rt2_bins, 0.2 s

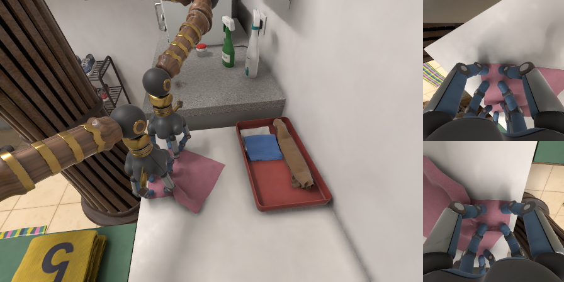R 521 -191 839, 0 -1 -100, -96 28 -1, 50, tips 0 -34 179, 36 0 179, 0 35 179, -35 0 179. L 498 -43 840, 0 -9 -100, 70 71 -6, 37, tips 0 29 179, 28 0 179, 0 -28 179, -28 0 179. Base. Camera 834 -444 1419, -26 62 -74, 94 33 -5

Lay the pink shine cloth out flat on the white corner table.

0 128 128 128 129 129 127 182 128 128 128 128 128 128 128 128 128 128 128 128 123 128 128 131 128 140 206 128 128 128 128 128 128 128 128 128 128 128 128 128 128 128
